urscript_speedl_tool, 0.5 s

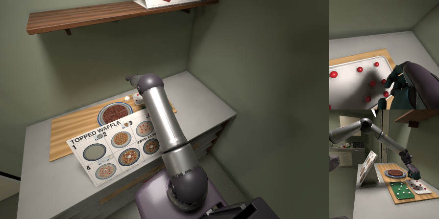R -134 731 770, -2 100 -3, 51 4 86, 11, tips 17 29 106, 17 65 107, 6 43 74, -10 40 66, -22 39 59. Base. Camera 808, 0 76 65, 100 0 0

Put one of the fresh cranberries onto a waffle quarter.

speedl(in_tool([0.074, -0.048, 0.017, -0.04, 0.00, -0.45]), a=5)
rq_move(235)
set_thumb([0.000, 0.002, 0.003])
set_index([-0.001, 0.003, 0.003])
set_middle([0.000, 0.000, 0.002])
set_ring([0.000, 0.000, 0.003])
set_little([-0.001, 0.000, 0.002])
set_base([0.000, 0.000, 0.000])
